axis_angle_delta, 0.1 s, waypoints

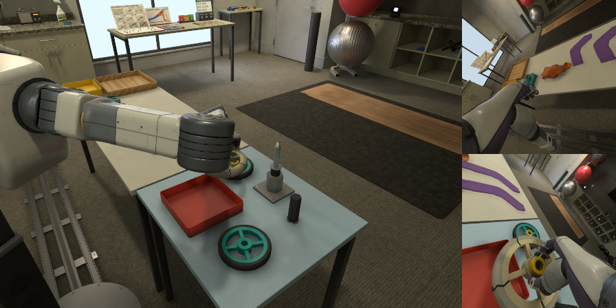R 451 -421 204, 0 -1 -100, 100 9 0, 40, tips 16 19 124, 25 74 125, 6 74 125, -10 43 56, -22 42 51. L 404 476 397, 0 0 -100, -100 0 0, 96, tips 15 12 123, 21 -106 124, 4 -106 125, -13 -107 122, -28 -104 102. Base. Camera -328 -791 765, 77 34 -54, 40 -92 0

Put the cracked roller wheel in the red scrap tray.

right position: -5.6 6.2 -8.4; rotation: 0.40 0.18 -0.90 0.5; gripper: 2.5; thumb: 0.2 2.5 -0.6; index: -0.2 -1.4 -0.3; middle: 0.0 -1.0 -0.3; ring: 0.0 0.0 0.0; little: 0.1 -0.1 0.1
left position: 0.0 0.0 0.0
base: 0.0 0.0 0.0
